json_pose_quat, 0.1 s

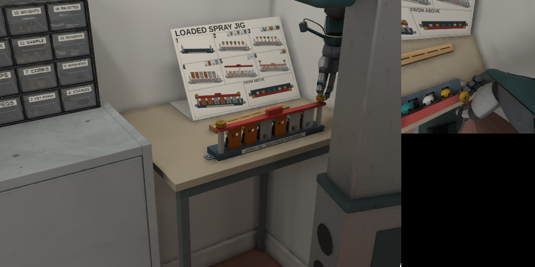R 364 -84 123, -43 42 -80, 58 -56 -60, 38, tips 15 20 125, 24 74 125, 6 74 125. Base. Camera -722 516 551, 89 -20 -42, -23 -97 -2
{"arm": {"position": [0.364, -0.084, 0.123], "rotation": [0.290, -0.875, -0.369, 0.121], "gripper": 0.038, "thumb": [0.015, 0.020, 0.125], "index": [0.024, 0.074, 0.125], "middle": [0.006, 0.074, 0.125]}, "base": [0.000, 0.000, 0.000]}

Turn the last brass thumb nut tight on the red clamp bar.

{"arm": {"position": [0.363, -0.080, 0.123], "rotation": [0.313, -0.939, -0.134, 0.042], "gripper": 0.023, "index": [0.023, 0.071, 0.125], "middle": [0.006, 0.068, 0.124]}}
